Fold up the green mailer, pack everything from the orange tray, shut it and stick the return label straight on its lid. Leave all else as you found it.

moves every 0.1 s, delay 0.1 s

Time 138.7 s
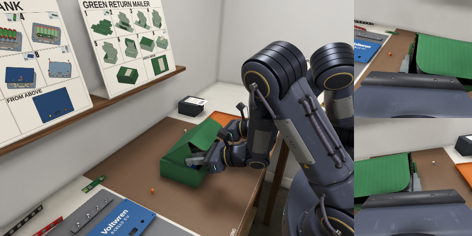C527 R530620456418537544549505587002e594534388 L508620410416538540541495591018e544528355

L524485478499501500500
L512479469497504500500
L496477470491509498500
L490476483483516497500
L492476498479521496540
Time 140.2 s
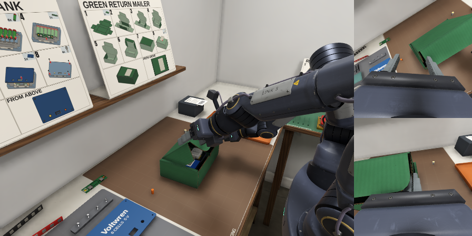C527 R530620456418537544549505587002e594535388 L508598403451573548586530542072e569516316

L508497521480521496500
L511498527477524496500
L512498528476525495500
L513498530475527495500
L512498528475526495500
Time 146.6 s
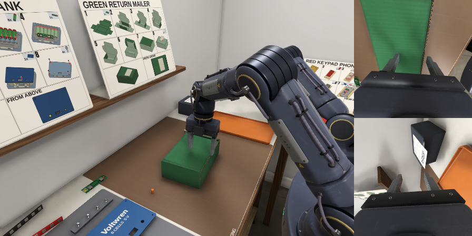C527 R545617547403523500523596486060e608556486 L521621430500600500589500455073e542532361

R482530511503500506500 L507501549500500500460
R480517510503500504500 L507502550500500500460
R480506509502500503500 L507501550501500500460
R482502509502500502500 L506501547501500500470
R490500505 L504500529
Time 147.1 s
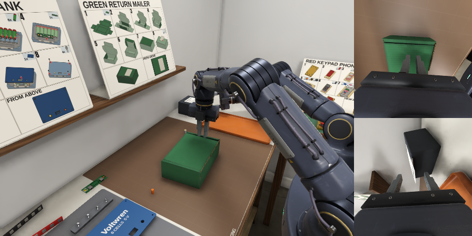C527 R535627554401516500516598491060e605570491 L524622456500600500589499455001e544545382

R496499501 L502500510
R500498498500501501500 L500499499
R500498498500501501460
R501499499500500500460
R501499499500500500460
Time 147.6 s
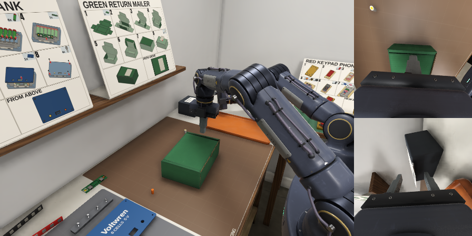C527 R534627554401515501515598491060e605571491 L525622459500600500589500455000e545546385

hold
R500499498500500500460 L500499498
R500498499500500500463
hold
hold
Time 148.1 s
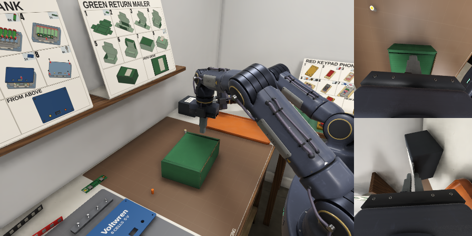C527 R534627554401515501515598491000e605571491 L525622459500600500589500455000e545546385

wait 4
L500499498
hold
hold
hold
R502489498e497495497 L500508499
R505478496 L500516499
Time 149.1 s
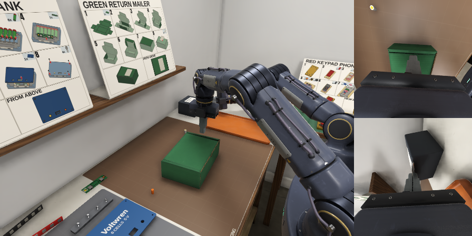C527 R534627554401515501515598491000e604570491 L525622459500600500589500455000e545546385

R514470491 L500517498
R523470485 L501511498
R532472475 L501508499
R534477465 L501511499
R523484453500499500500
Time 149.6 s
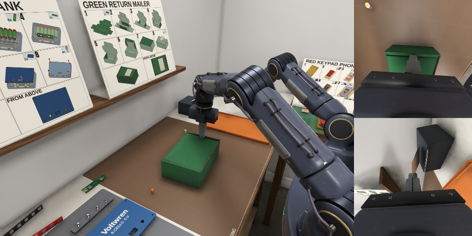C527 R545613546401515502515598491000e610552484 L524627459500600501589501455000e544548385

R507492445500498500500 L500508497
R494498440500497500500e499473474 L497495489
R489499438 L491481477
R487499439501498500500 L484479463
R487499439501497500500 L480488451
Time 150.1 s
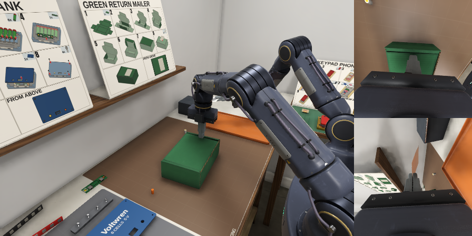C527 R545610518401515500515599491000e611537471 L522623453500600500589500455000e542543378

R487501439e498484480 L477497445
R488501440500498499500e497486480 L477499446
R488500439500498499500e497487480 L477499446
R487500439500498500500e497490481 L476500445
R487500440500498500500e495492482 L478504449
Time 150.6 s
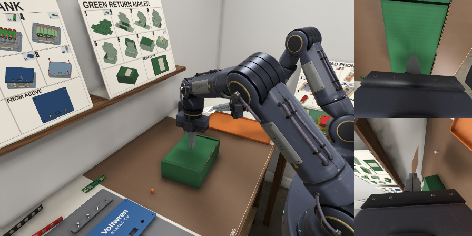C527 R538611487401515496515598492000e610529461 L509622426500600500589500455000e538533357

R488501440500498500500e492494481 L481508455
R489501441500498500500e490495481 L489510473
R488502440500498500500e487497479 L496510489
R488501441499498500500e485498477 L500509499
R488500440499498500500e483498474 L500509500
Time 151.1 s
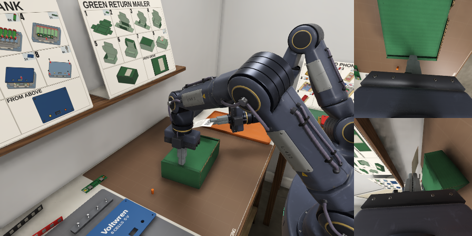C527 R531612456401515493516598492000e605526450 L502626411500600500589500455000e536533350

R488500441500498500500e482499472 L501509499
R489501444e483501471 L501511499
R493501465
R498501487 L501509499499497500500
L501496499499482499500
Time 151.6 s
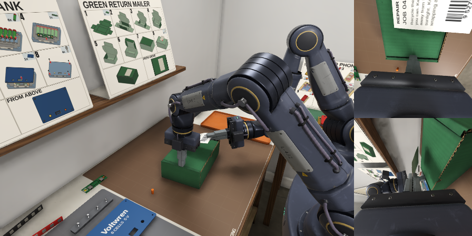C527 R525612432402515492516598492000e598526439 L502627411500600501589501455000e536533350

L501482500500466499540
L502471505500457500540
L504468511500455501540
L504475520500455500540
L505481527500456500540
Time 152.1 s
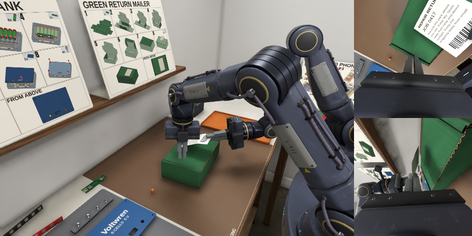C527 R525612432402515491516598492000e598526439 L503617414500600500598500518019e542529354

L506485531500456500540
R501499500 L506485533500456500540
L506485533500456500535
L506486531500459500500
L504491519500474500500
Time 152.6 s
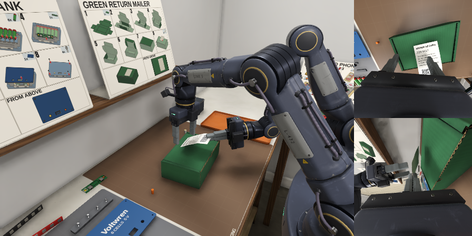C527 R525612432402515491516598492000e598526439 L505609431500600500556500583090e547532368

L502497506
hold
hold
hold
hold
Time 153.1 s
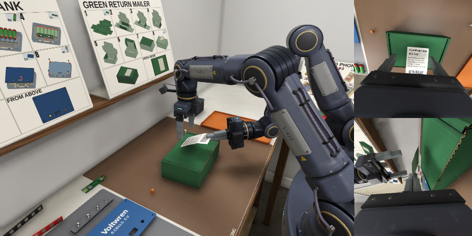C527 R525612432402515491516598492000e598526439 L506608434500600500543500590090e548532370

hold
hold
hold
R501500500
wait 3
R498507500 L499507503500500500460
R496514501 L497515507500500500460
R494518502 L496519509500500500460
R495517502 L497518509500500500460
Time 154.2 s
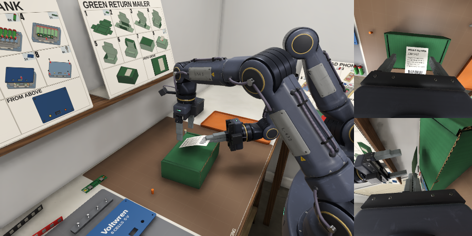C527 R524616433402515491516598492000e593531440 L505612436500600500543500590077e546535373

R498517500 L499519507501500501460
R501516499 L499520505
R501510499 L500520502500500500500
L500520500
L501517500
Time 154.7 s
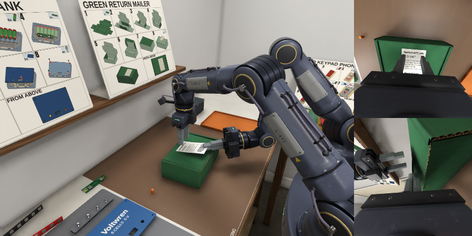C527 R523623433402515491516598492000e586537441 L504622439500600500543500590030e544540377

L501514499
L500510499
L500508499
hold
R501500499500500500514 L501507499
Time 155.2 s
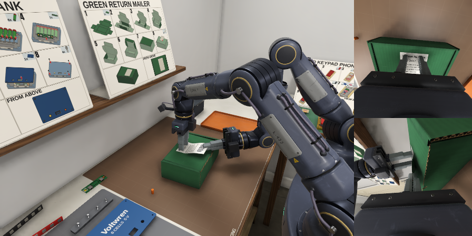C527 R523623433402515491516598492000e586537441 L504627439500600500543500590030e544541378

R502500499500500500512
hold
hold
hold
hold
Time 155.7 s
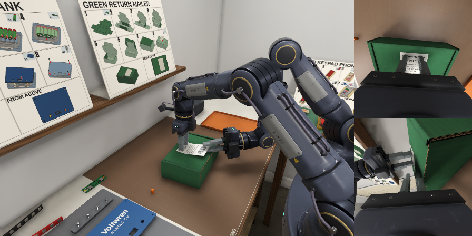C527 R523624433402515491516598492013e586537441 L504627439500600500543500590030e544541377

R501499500
R508498501e501498498
R516496502
R520495502
R521495506 L501505499
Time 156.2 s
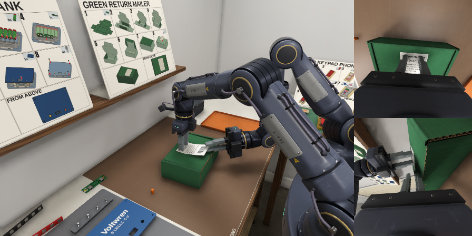C527 R527623433402515491516598492013e587535442 L504627439500600500543500590030e544541378

R521489518499500498500 L504497498
R519482531498500495540 L509489495
R519477542497500493540e558468517 L521489490
R518476545496500493540e562471513 L529495487
R517475547496500492540e563476509 L522504490
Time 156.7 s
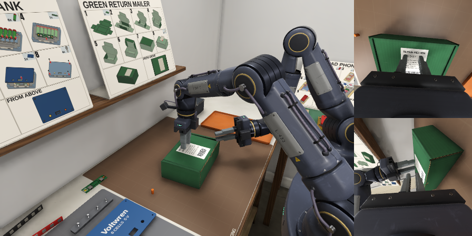C527 R538615448403522491523597489020e610524449 L510625437500600500543500590030e547535374

R515477544497500492533 L508509496
R510485530 L501511499
L500510499
L500506499
hold
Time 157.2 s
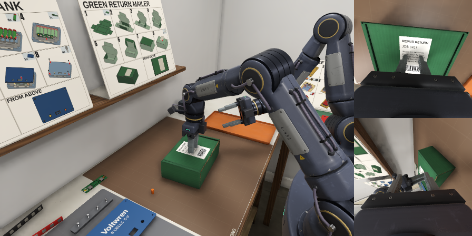C527 R543608462405530490531594485060e625519451 L513628435500600500543500590030e548535374

R500499499
hold
hold
L501505499
L504497497
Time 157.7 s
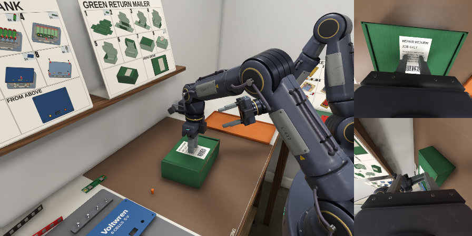C527 R543608462405529490531594485060e625519450 L513628435500600500543500590030e548535374

L508489495
L518489491
L526495488
L520504491
L508509496
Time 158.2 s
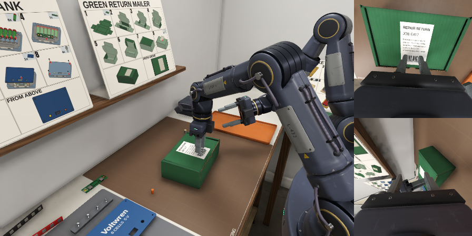C527 R543607462405529490531594485060e626519450 L521625431500600500543500590030e551530370

L501511498
L500510499
L500506499
hold
hold
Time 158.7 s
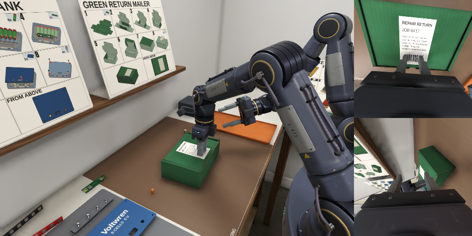C527 R543608462405529490531594485060e625519450 L522628431500600500543500590030e552530370

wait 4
L499485498
L498464497500500500540
L493450492500500500540
L488451486500500500540
L482452483500500500540
